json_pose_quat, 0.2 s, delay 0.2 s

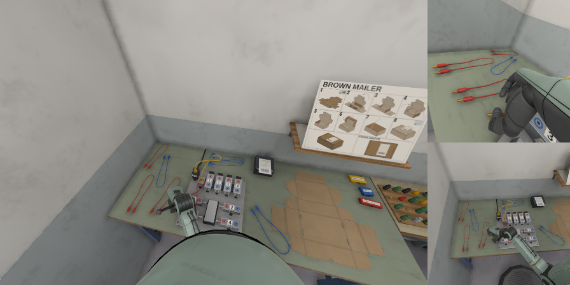R 430 288 39, -12 24 -96, 91 42 -1, 17, tips 22 31 128, 23 82 130, 8 52 89, -13 48 80. Base. Head 7 46. Camera 111 10 893, 69 8 -72, 11 -99 0
{"arm": {"position": [0.430, 0.288, 0.039], "rotation": [0.118, -0.535, -0.834, -0.070], "gripper": 0.017, "thumb": [0.022, 0.031, 0.128], "index": [0.023, 0.082, 0.130], "middle": [0.008, 0.052, 0.089], "ring": [-0.013, 0.048, 0.080]}, "base": [0.000, 0.000, 0.000], "head": [0.115, 0.801]}

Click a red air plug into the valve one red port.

{"arm": {"position": [0.430, 0.272, 0.011], "rotation": [0.142, -0.545, -0.821, -0.094], "index": [0.022, 0.082, 0.130]}}
